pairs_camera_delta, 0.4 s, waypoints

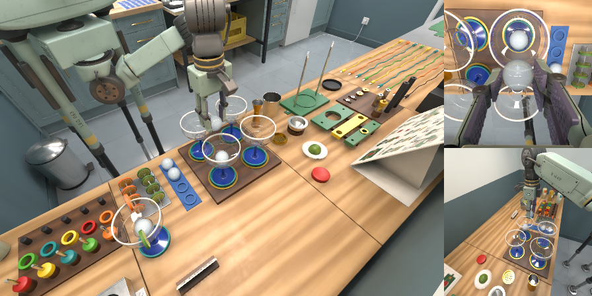R -21 -78 546, 4 67 74, -82 45 -36, 41. Base. Camera 605, -5 -67 -74

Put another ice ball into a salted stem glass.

position x=+89 y=-45 z=+8 rotation rx=+0.3 ry=+0.3 rz=-0.4 grip=-3
